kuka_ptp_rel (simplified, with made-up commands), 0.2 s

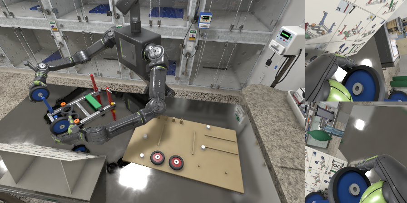R joints 49 34 -31 63 108 -57 48, 642 -169 125, -2 100 1, 87 2 -50, 94, tips 16 -6 124, 24 105 125, 6 102 126, -10 43 56, -22 42 51. L joints 55 40 -47 64 120 -49 46, 642 170 123, -1 -100 -1, -86 0 50, 94, tips 15 8 124, 24 -100 125, 6 -100 126, -10 -43 55, -22 -42 51. Torso joints 437. Base. Camera 652 793 725, -51 -52 -69, -72 69 1

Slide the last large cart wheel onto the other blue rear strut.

R: PTP_REL {A1 -0.11, A2 -0.05, A3 -0.03, A4 0.18, A5 -0.09, A6 0.16, A7 0.09}
R: GRIP(79.8)
L: PTP_REL {A1 -0.01, A2 0.03, A3 0.00, A4 0.06, A5 -0.01, A6 0.02, A7 0.03}
L: GRIP(78.5)
